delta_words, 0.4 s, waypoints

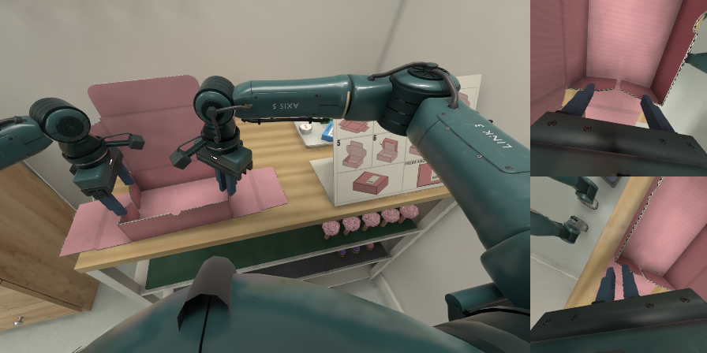R -87 371 313, -4 100 -3, -84 -2 54, 14. L -340 399 314, 0 100 3, 23 3 -97, 82. Base. Head -11 47. Camera 1343, 0 73 68, 100 0 0

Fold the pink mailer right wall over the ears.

R right 62 down 2 away 28 tipaway 2 ccw 34 tipright 1 L left 2 down 13 tipnear 1 ccw 1 open 1 B500500501
